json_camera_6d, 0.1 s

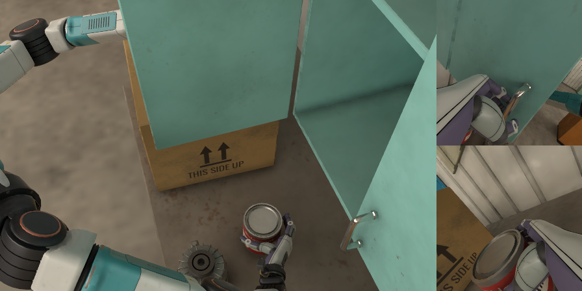R 130 229 1249, -47 -50 73, 87 -42 27, 93, tips 16 -23 116, 21 121 107, 4 117 116, -12 117 113, -29 112 91. L -120 -82 954, -27 95 -15, -94 -23 24, 16, tips 12 -31 121, 23 -63 122, 1 -60 122, -13 -63 120, -28 -63 108. Camera 1231, -4 -60 -80
{"right": {"position": [0.130, 0.229, 1.249], "rotation": [-0.171, -0.761, -0.626, 0.867, -0.418, 0.271], "gripper": 0.093, "thumb": [0.016, -0.023, 0.116], "index": [0.021, 0.121, 0.107], "middle": [0.004, 0.117, 0.116], "ring": [-0.012, 0.117, 0.113], "little": [-0.029, 0.112, 0.091]}, "left": {"position": [-0.120, -0.082, 0.954], "rotation": [-0.191, -0.205, -0.960, -0.944, -0.229, 0.237], "gripper": 0.016, "thumb": [0.012, -0.031, 0.121], "index": [0.023, -0.063, 0.122], "middle": [0.001, -0.060, 0.122], "ring": [-0.013, -0.063, 0.120], "little": [-0.028, -0.063, 0.108]}}

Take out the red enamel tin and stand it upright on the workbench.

{"right": {"position": [0.136, 0.236, 1.235], "rotation": [-0.170, -0.761, -0.626, 0.867, -0.418, 0.272], "gripper": 0.093, "thumb": [0.015, -0.024, 0.115], "index": [0.021, 0.122, 0.107], "middle": [0.004, 0.119, 0.115], "ring": [-0.012, 0.120, 0.111], "little": [-0.029, 0.114, 0.089]}, "left": {"position": [-0.114, -0.094, 0.959], "rotation": [-0.181, -0.199, -0.963, -0.945, -0.237, 0.227], "gripper": 0.034, "thumb": [0.014, -0.021, 0.122], "index": [0.021, -0.073, 0.123], "middle": [0.002, -0.071, 0.124], "ring": [-0.013, -0.069, 0.120], "little": [-0.027, -0.071, 0.108]}}
